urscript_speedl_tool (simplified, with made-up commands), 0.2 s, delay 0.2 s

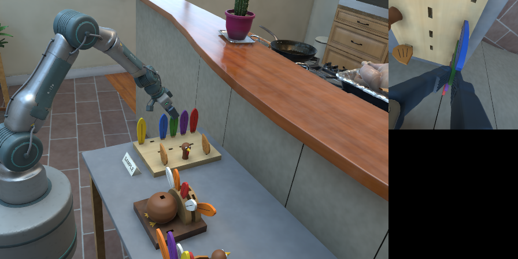R -23 774 1396, 50 82 28, -49 0 87, 7. Base. Camera 912, 4 52 86, 100 -9 0

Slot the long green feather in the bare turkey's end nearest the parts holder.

speedl(in_tool([-0.061, -0.031, -0.135, -0.05, 0.16, -0.34]), a=5)
rq_move(255)
set_base([0.000, 0.000, 0.00])
